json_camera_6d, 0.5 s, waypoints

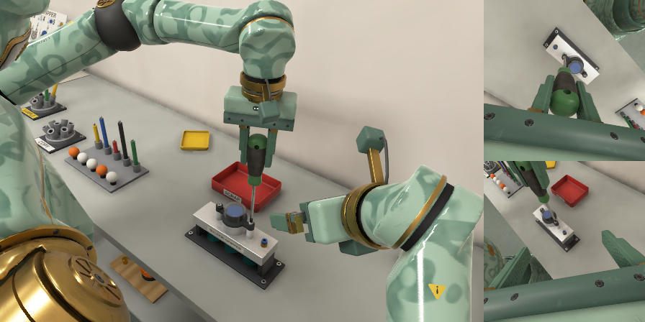R 106 76 503, -27 13 96, 95 -14 28, 110. L 26 -6 605, -4 82 58, -98 -13 12, 32. Base. Camera 614, 5 -82 -57
{"right": {"position": [0.106, 0.076, 0.503], "rotation": [-0.169, -0.982, 0.082, 0.948, -0.139, 0.285], "gripper": 0.110}, "left": {"position": [0.026, -0.006, 0.605], "rotation": [-0.171, 0.564, -0.808, -0.984, -0.134, 0.115], "gripper": 0.032}, "base": [0.000, 0.000, 0.000]}

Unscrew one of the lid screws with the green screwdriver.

{"right": {"position": [0.106, 0.076, 0.504], "rotation": [-0.169, -0.982, 0.083, 0.948, -0.139, 0.285], "gripper": 0.110}, "left": {"position": [0.026, -0.003, 0.608], "rotation": [0.808, 0.372, -0.457, -0.587, 0.442, -0.678], "gripper": 0.000}, "base": [0.000, -0.001, 0.000]}
